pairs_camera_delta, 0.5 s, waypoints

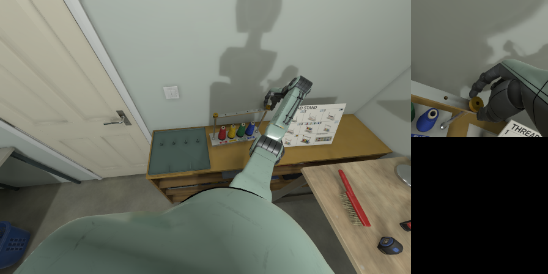R 400 -195 862, -1 57 82, 6 -82 57, 2, tips 3 42 149, 37 72 150, 8 54 84, -13 51 74. Base. Head 24 54. Camera 865, 0 -59 -81

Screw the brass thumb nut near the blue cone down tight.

position x=+1 y=+0 z=-1 grip=-2 thumb thumb_x=+16 thumb_y=+2 thumb_z=-2 index index_x=-12 index_y=-3 index_z=-3 middle middle_x=+0 middle_y=+0 middle_z=-1 ring ring_x=+0 ring_y=+0 ring_z=-1 | base forward=+0 left=+0 turn_left=+0.0
